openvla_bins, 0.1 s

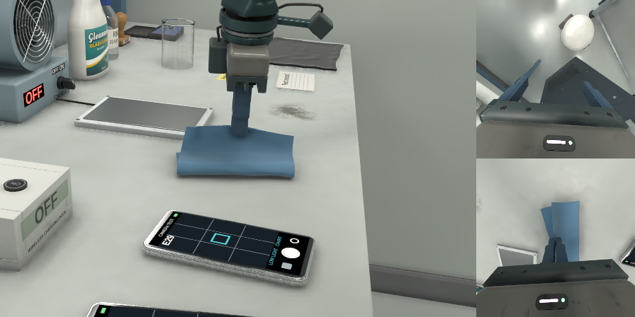R 2 -46 731, -7 84 53, 5 54 -84, 2. L 235 325 -151, -6 91 41, 58 37 -73, 110. Camera 314, 7 -91 -41

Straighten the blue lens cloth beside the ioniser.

126 131 132 128 128 128 0 128 128 128 128 128 128 255
